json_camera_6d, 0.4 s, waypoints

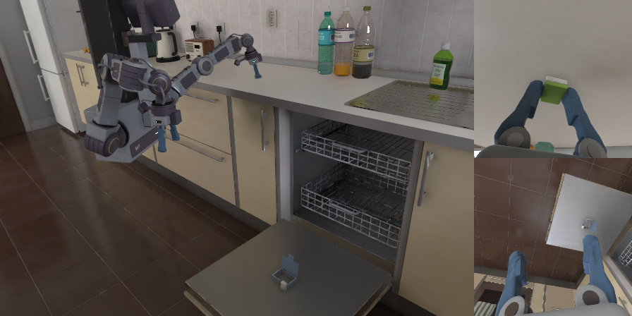R -200 -46 1034, 7 90 43, 30 -43 85, 72. L 106 -430 1811, 32 84 43, -8 -43 90, 25. Base. Camera 1316, -7 -90 -43
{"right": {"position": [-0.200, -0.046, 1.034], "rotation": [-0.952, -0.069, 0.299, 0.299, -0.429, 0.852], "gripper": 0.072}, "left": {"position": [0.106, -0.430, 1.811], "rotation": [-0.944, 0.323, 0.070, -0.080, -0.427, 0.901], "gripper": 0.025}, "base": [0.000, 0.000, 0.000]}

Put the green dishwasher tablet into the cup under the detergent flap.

{"right": {"position": [-0.200, -0.046, 1.034], "rotation": [-0.952, -0.069, 0.299, 0.299, -0.429, 0.852], "gripper": 0.072}, "left": {"position": [0.104, -0.452, 1.800], "rotation": [-0.944, 0.323, 0.069, -0.081, -0.427, 0.900], "gripper": 0.021}, "base": [0.000, 0.000, 0.000]}
